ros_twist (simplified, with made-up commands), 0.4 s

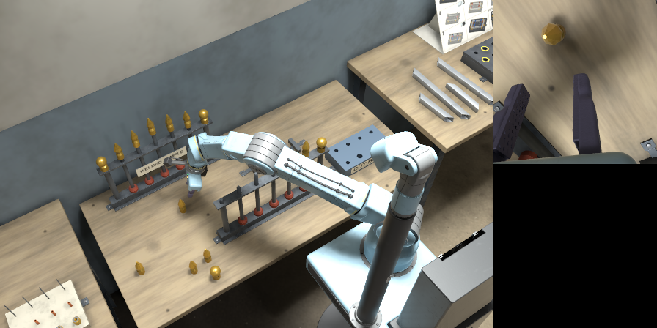R 655 375 126, 13 31 -94, 92 -38 0, 43. Base. Camera -380 672 1562, 55 -28 -79, -52 -85 -6

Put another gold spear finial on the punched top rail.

twist: {linear: {x: 0.025, y: 0.074, z: -0.065}, angular: {x: 0.00, y: 0.01, z: -0.05}}
gripper: {position: 0.043}
cmd_vel: {linear: {x: 0.000, y: 0.000}, angular: {z: 0.000}}
